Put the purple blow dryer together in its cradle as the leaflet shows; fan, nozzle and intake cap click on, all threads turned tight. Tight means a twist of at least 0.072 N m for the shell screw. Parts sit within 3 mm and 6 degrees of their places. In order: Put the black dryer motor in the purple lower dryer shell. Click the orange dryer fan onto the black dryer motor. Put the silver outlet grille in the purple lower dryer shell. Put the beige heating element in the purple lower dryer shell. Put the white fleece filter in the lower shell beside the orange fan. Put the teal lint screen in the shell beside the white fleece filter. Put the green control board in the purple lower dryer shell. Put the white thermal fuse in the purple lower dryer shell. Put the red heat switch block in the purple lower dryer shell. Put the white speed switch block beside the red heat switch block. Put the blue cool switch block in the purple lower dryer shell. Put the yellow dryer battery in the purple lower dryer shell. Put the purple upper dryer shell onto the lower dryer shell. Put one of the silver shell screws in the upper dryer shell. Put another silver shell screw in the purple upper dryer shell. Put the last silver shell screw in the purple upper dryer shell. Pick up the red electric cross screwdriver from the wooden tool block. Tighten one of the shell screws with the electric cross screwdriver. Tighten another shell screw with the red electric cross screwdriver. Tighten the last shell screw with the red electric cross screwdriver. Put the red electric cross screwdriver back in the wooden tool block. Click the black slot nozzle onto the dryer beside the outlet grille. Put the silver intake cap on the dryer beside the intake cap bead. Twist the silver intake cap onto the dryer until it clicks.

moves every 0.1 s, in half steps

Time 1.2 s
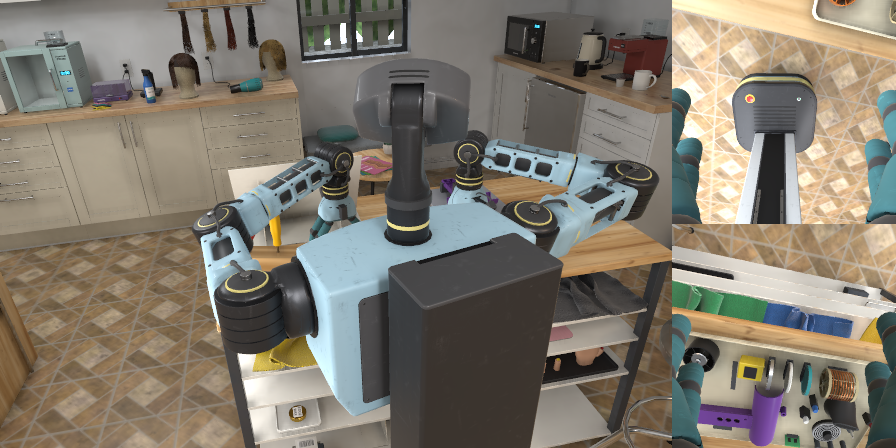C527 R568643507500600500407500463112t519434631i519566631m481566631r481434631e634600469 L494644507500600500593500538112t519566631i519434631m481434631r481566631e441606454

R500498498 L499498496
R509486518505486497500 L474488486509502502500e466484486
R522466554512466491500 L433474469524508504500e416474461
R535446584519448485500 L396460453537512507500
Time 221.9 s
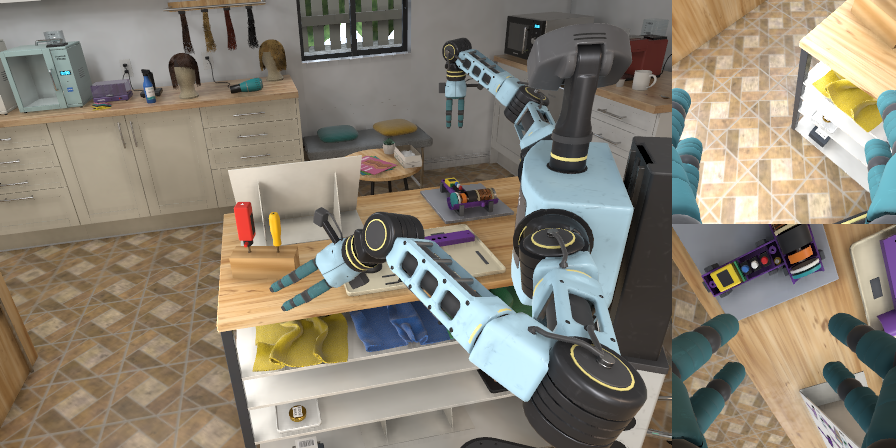C527 R590612648502600501475502403055t519464631i519535631m481535631r481464632e626589588 L482616433437561548561500579112t519566631i519434631m481434631r481566631e559598344

hold
R503494496498506502500
hold
hold
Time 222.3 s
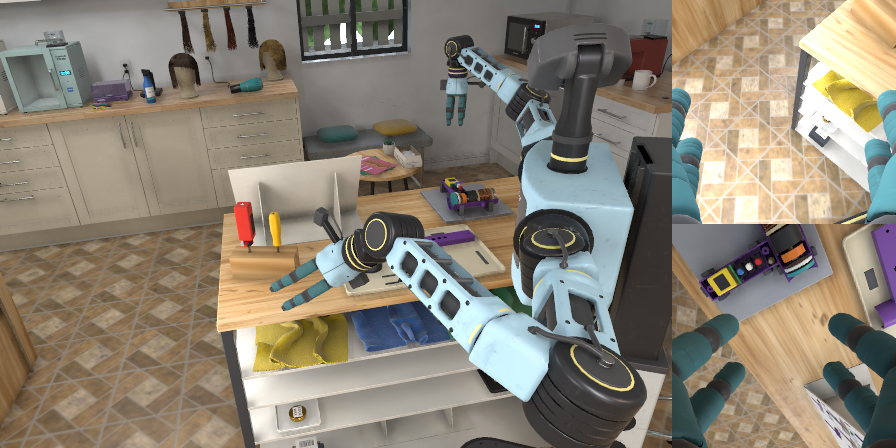C527 R591611648500600500470500405055t519464631i519535631m481535631r481464632e626587588 L482616433437561548561500579112t519566631i519434631m481434631r481566631e559598344

hold
B501501499
B504505499
B508509498
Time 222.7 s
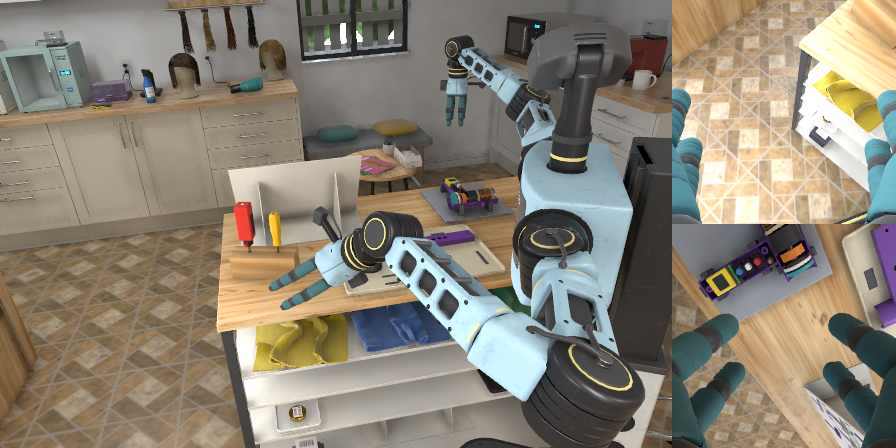C527 R591611647500600500470500405055t519464631i519535631m481535631r481464632e626587587 L481616433437561549561500579112t519566631i519434631m481434631r481566631e558598343

R497496494 B512513496
B516517495
B519521494
B522524493
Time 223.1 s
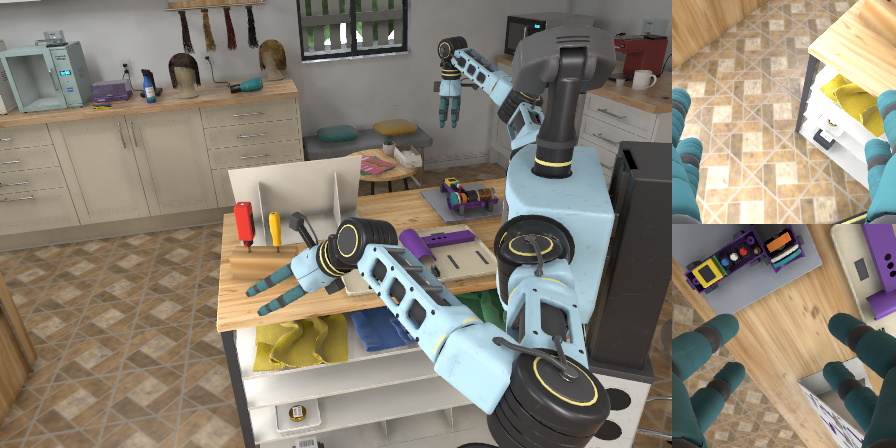C527 R584611642500600500469500405055t519464631i519535631m481535631r481464632e619587583 L471616429438561550562500578112t519566631i519434631m481434631r481566631e548598340

B525527492
B529531491
B532534490
B534537488
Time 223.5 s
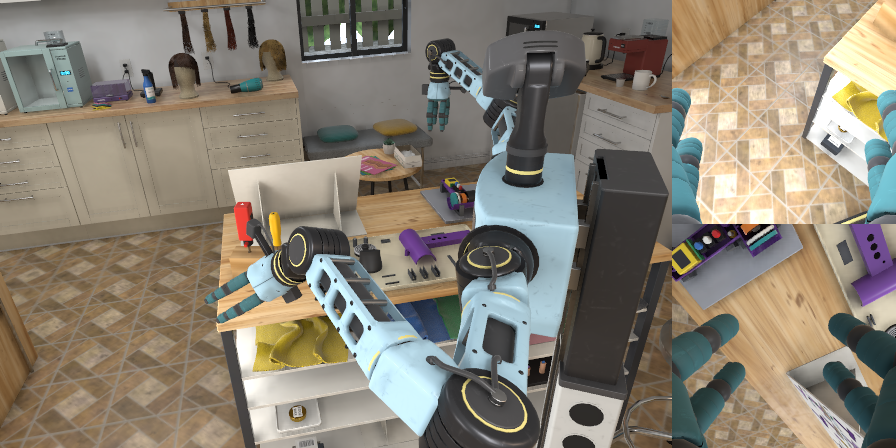C527 R573611635500600500466500406055t519464631i519535631m481535631r481464632e607587574 L454616425439561551565500576112t519566631i519434631m481434631r481566631e529598333

B537540488
B540543487
B542546487
B544548486
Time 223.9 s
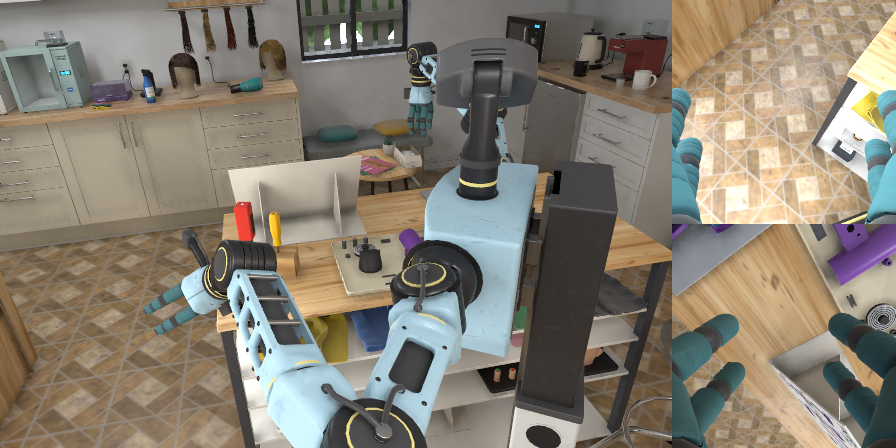C527 R557611624500600500462500407055t519464631i519535631m481535631r481464632e590587563 L430616419441561554568500574112t519566631i519434631m481434631r481566631e503598325

B546549485
B548551484
B549553484
B550554484
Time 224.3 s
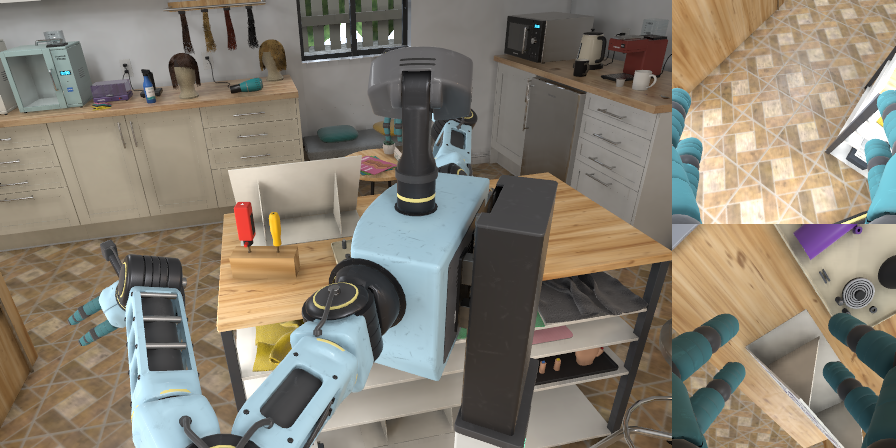C527 R538611613500600500458500409055t519464631i519535631m481535631r481464632e568587550 L401616414444561556571500570112t519566631i519434631m481434631r481566631e470598317

B551554484
B552555484
B552556484
B551556483
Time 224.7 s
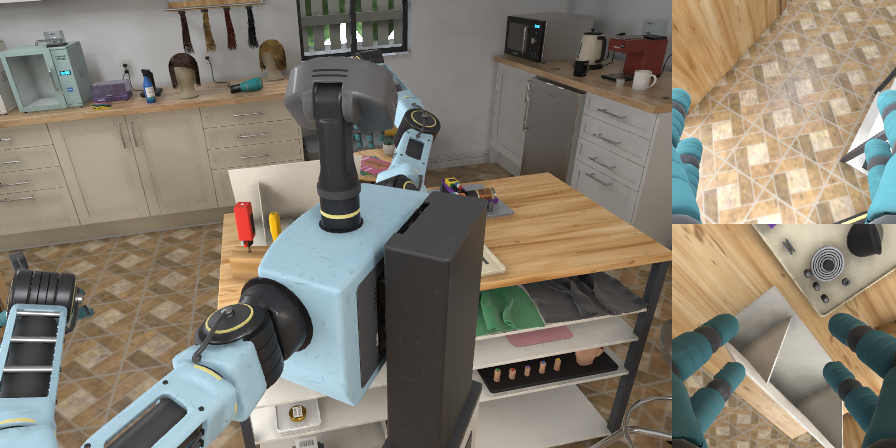C527 R516611602500600500454500411055t519464631i519535631m481535631r481464632e544587538 L370616410447561559574500567112t519566631i519434631m481434631r481566631e435598309

B551555483
B551554484
B550554484
B549553484
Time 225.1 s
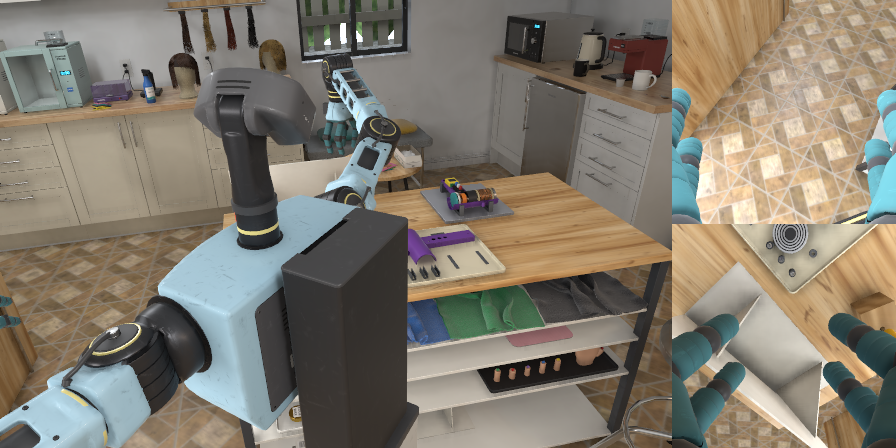C527 R495611592500600500449500414055t519464631i519535631m481535631r481464632e519587526 L340616407450561562577500563112t519566631i519434631m481434631r481566631e399598303

B548551485
B547549485
B545548486
B542546486
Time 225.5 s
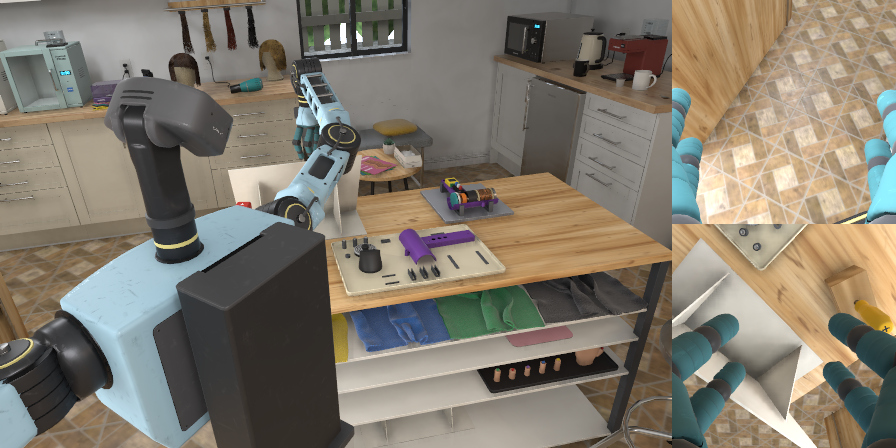C527 R475611584500600500446500416055t519464631i519535631m481535631r481464632e496587517 L312616406453561564580500560112t519566631i519434631m481434631r481566631e366598300

B540543487
B538541488
B535538489
B532535490
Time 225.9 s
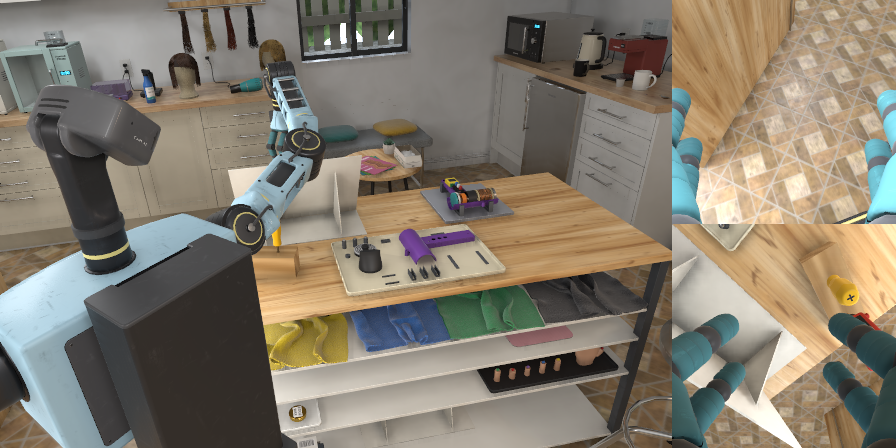C527 R459611577500600500443500418055t519464631i519535631m481535631r481464632e477587510 L290617406455561565582500557112t519566631i519434631m481434631r481566631e339598298

B529531491
B526528491
B523525492
B519521494
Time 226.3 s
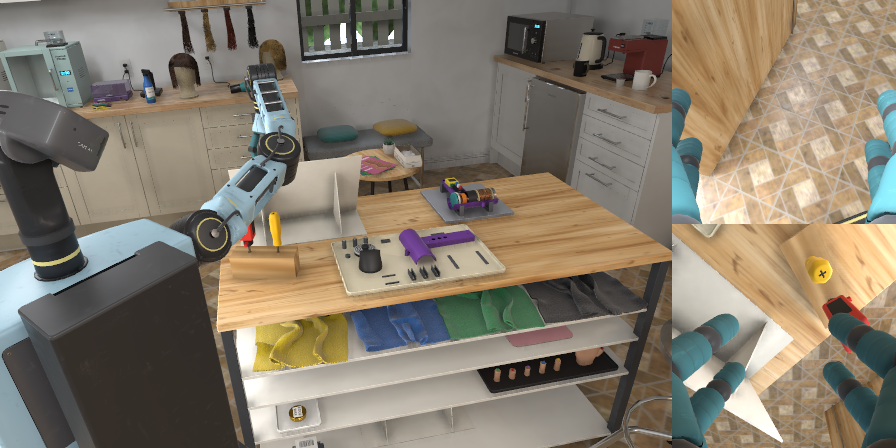C527 R448611574500600500441500419055t519464631i519535631m481535631r481464632e464587506 L275616406456561566584500555112t519566631i519434631m481434631r481566631e320598297

B515517495
B512513496
B509510497
B505506499
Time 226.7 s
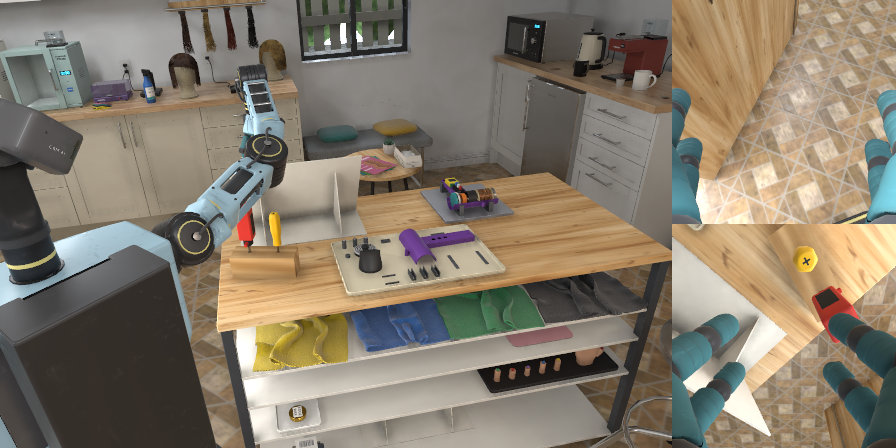C527 R443611572500600500440500420055t519464631i519535631m481535631r481464632e457587504 L268616406457561567584500554112t519566631i519434631m481434631r481566631e311598297

B502502499
B504500497
B509500494
B515501490
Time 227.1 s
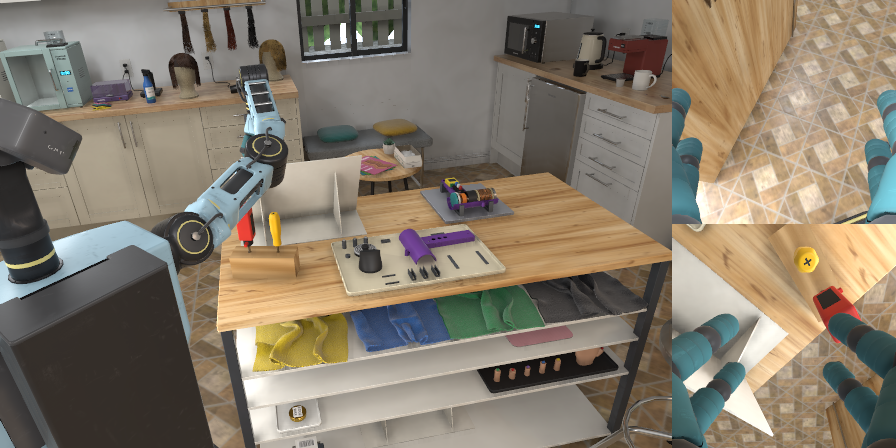C527 R444611573500600500439500421055t519464631i519535631m481535631r481464632e456587504 L267616409458561567585500553112t519566631i519434631m481434631r481566631e308598299

B520502486
B526502482
B531502479
B536502475
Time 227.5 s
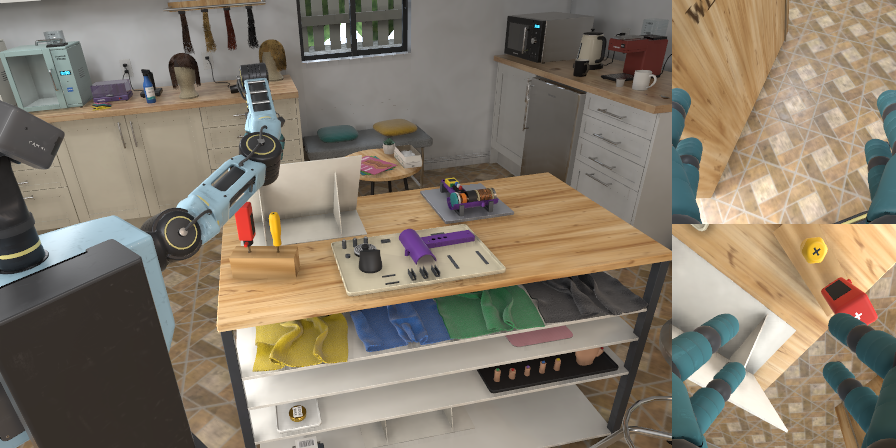C527 R444611577500600500435500424055t519464631i519535631m481535631r481464632e453587507 L258616423462561570588500548112t519566631i519434631m481434631r481566631e295598310

B540503472
B545503469
B549503467
B553503464
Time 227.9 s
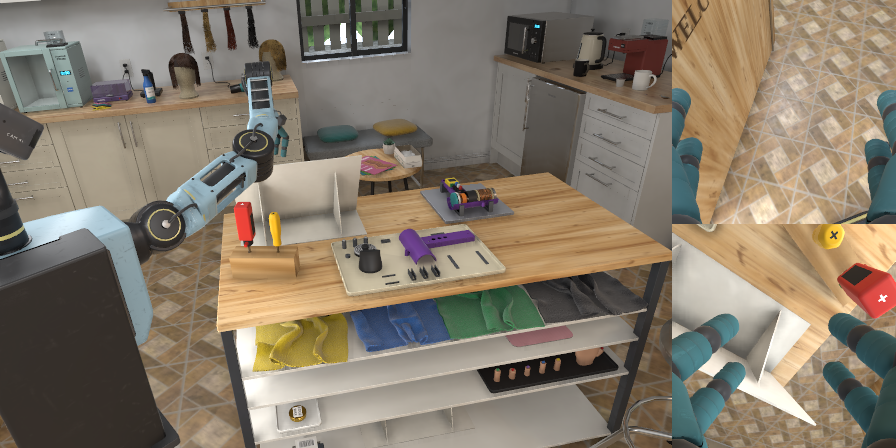C527 R446611584500600500428500431055t519464631i519535631m481535631r481464632e449587513 L246616448468561573592500540112t519566631i519434631m481434631r481566631e273598331

B556503462
B558503460
B561503458
B563503456
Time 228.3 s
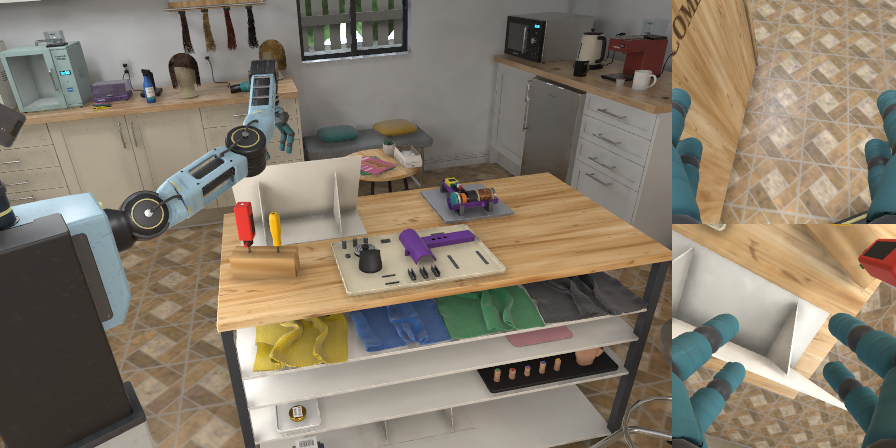C527 R449611592500600500420500440055t519464631i519535631m481535631r481464632e443587522 L235616482478561576596500528112t519566631i519434631m481434631r481566631e248598361

B565503455
B566503455
B566503455
B566504454
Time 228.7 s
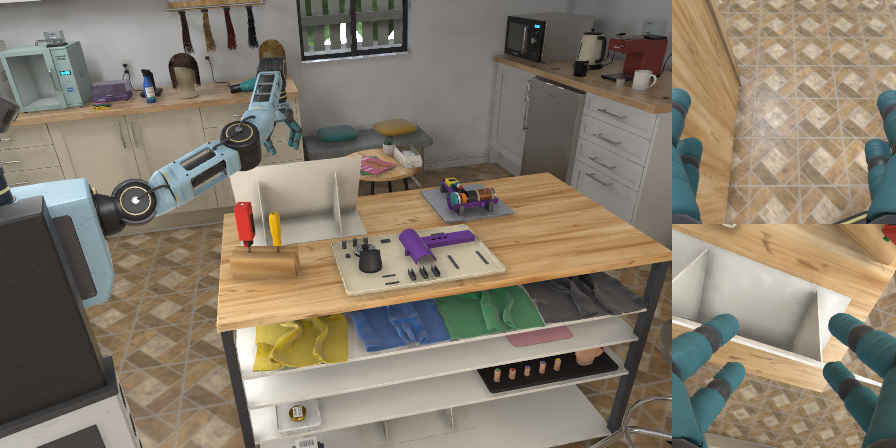C527 R454611601500600500413500451055t519464631i519535631m481535631r481464632e439587532 L226617521488561578599500515112t519566631i519434631m481434631r481566631e224598399

B566504454
B566503455
B564503457
B562503458
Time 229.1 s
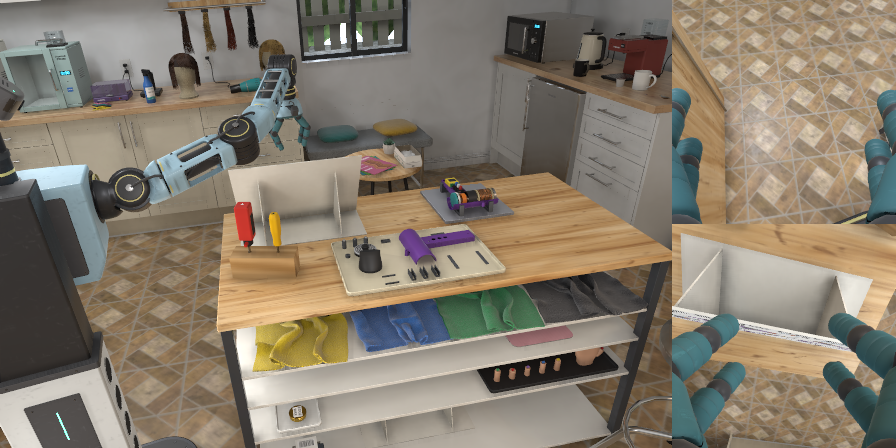C527 R460611610500600500407500463055t519464631i519535631m481535631r481464632e436587543 L224616560499561579600500502112t519566631i519434631m481434631r481566631e204598440

B560503459
B558503460
B554503462
B551503465
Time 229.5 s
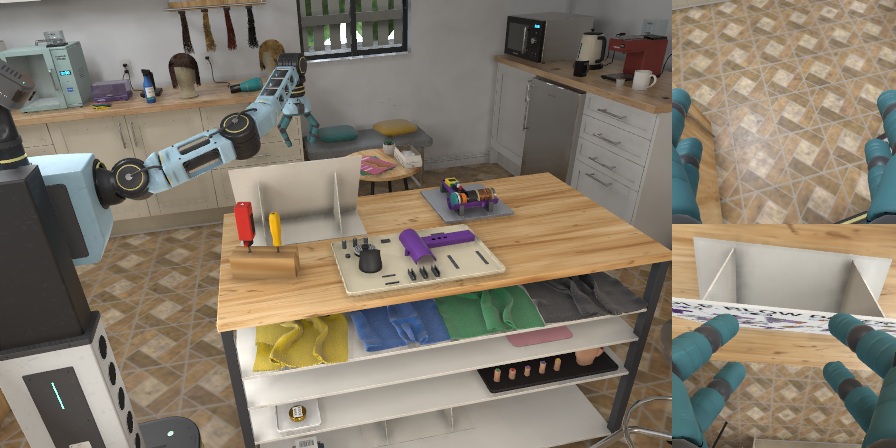C527 R466611616500600500403500475055t519464631i519535631m481535631r481464632e434587552 L226616594508561579600500490112t519566631i519434631m481434631r481566631e192598478

B547503468
B543503471
B538502473
B533502477
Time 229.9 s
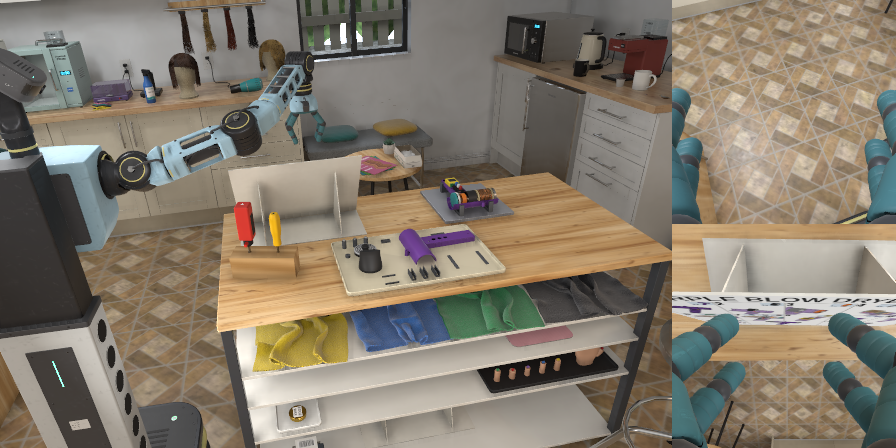C527 R471611620500600500401500483055t519464631i519535631m481535631r481464632e434587560 L230616619515561578598500482112t519566631i519434631m481434631r481566631e186598507

B528502480
B524502484
B518502487
B513501492
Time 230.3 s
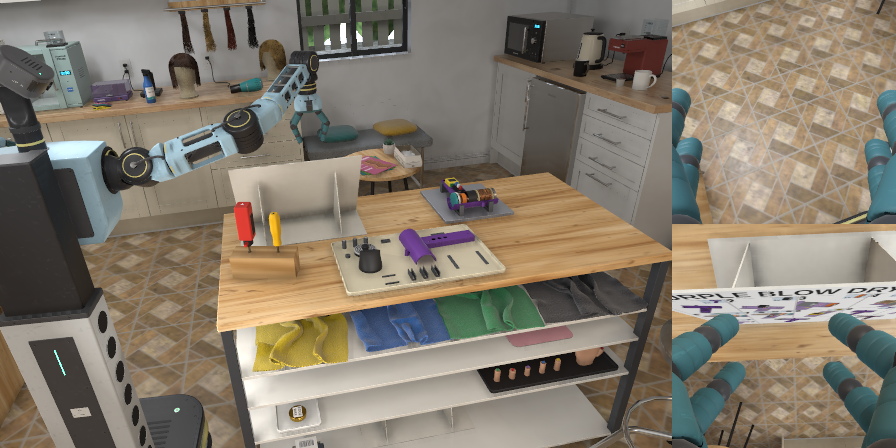C527 R474611622500600500401500487055t519464631i519535631m481535631r481464632e434587564 L233616632518561577597500477112t519566631i519434631m481434631r481566631e184598524

B507500495
B503500498
B504501498
B510503497
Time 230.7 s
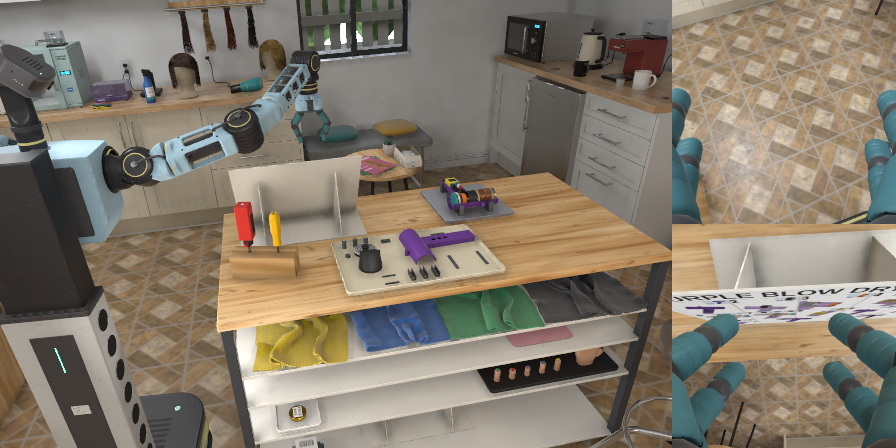C527 R474611622500600500401500488055t519464631i519535631m481535631r481464632e434587565 L233616634519560577597500477112t519566631i519434631m481434631r481566631e183598527

B516505495
B522506493
B528507491
B533508489
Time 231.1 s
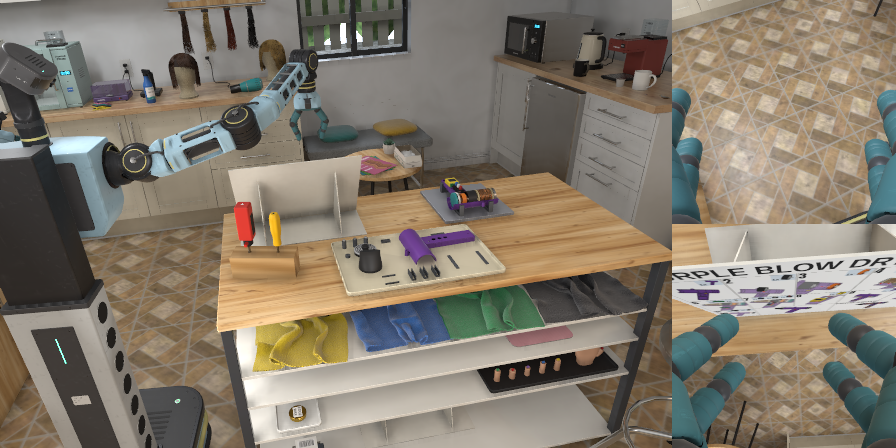C527 R472611629500600500400500490055t519464631i519535631m481535631r481464632e431587572 L232616646520561577597500474112t519566631i519434631m481434631r481566631e180598539

B538509487
B542510486
B547512484
B551513483
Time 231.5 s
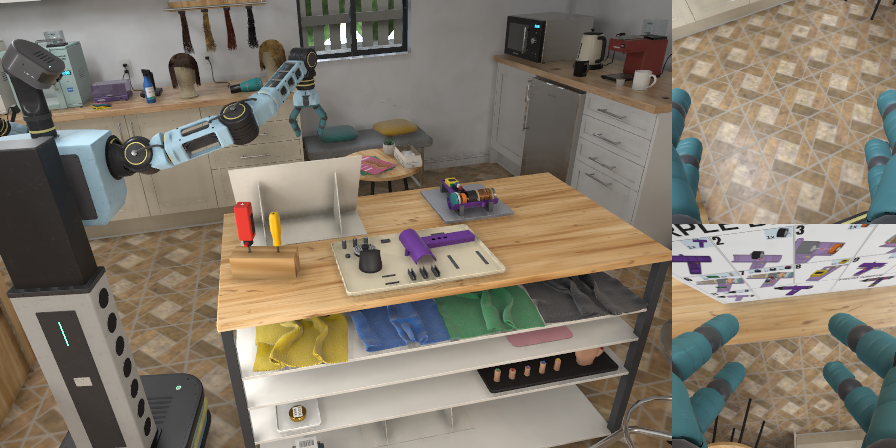C527 R471611639500600500400500495055t519464631i519535631m481535631r481464632e427587584 L232616668524561576595500470112t519566631i519434631m481434631r481566631e175598562

B554513482
B557514481
B560515480
B563515479
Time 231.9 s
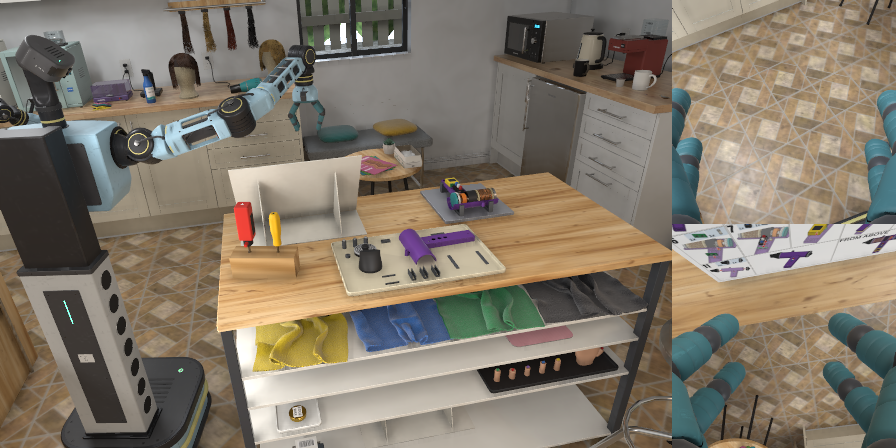C527 R469611655500600500400500501055t519464631i519535631m481535631r481464632e423587601 L232616697528561574594500465112t519566631i519434631m481434631r481566631e170598593

B564515478
B565516478
B566516478
B566516478
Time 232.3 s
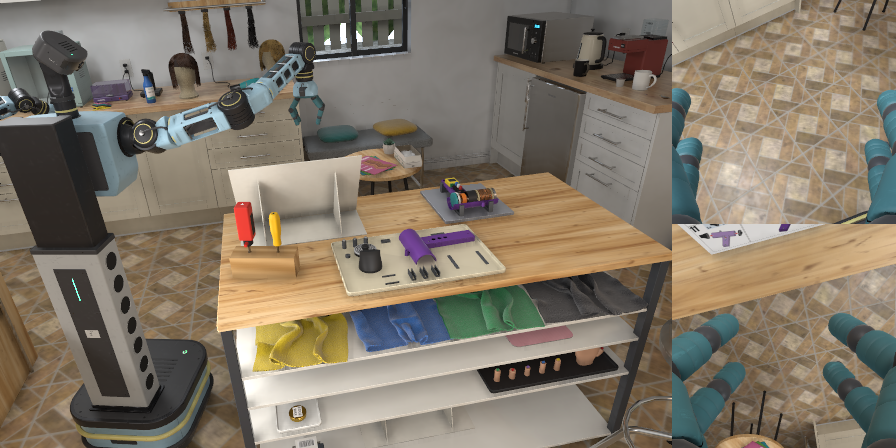C527 R469611672500600500400500507055t519464631i519535631m481535631r481464632e419587621 L234616729533561572591500459112t519566631i519434631m481434631r481566631e166598629

B565516478
B565515478
B563515479
B561515480
